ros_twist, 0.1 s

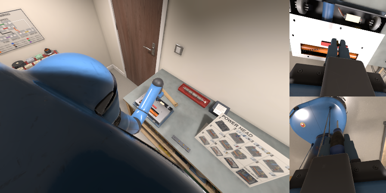R 140 -219 797, 0 0 -100, -9 -100 0, 30. L 504 317 970, 10 2 -99, 1 -100 -2, 8. Base. Head 44 56. Camera 82 49 1728, 40 39 -83, 70 -72 0

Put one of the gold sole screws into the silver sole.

right_twist: {linear: {x: 0.000, y: 0.000, z: 0.000}, angular: {x: 0.00, y: 0.00, z: 0.00}}
right_gripper: {position: 0.000}
left_twist: {linear: {x: 0.070, y: 0.222, z: -0.060}, angular: {x: -0.03, y: 0.19, z: -0.04}}
left_gripper: {position: 0.000}
cmd_vel: {linear: {x: 0.000, y: 0.000}, angular: {z: 0.00}}
head: {pan: 0.00, tilt: 0.00}
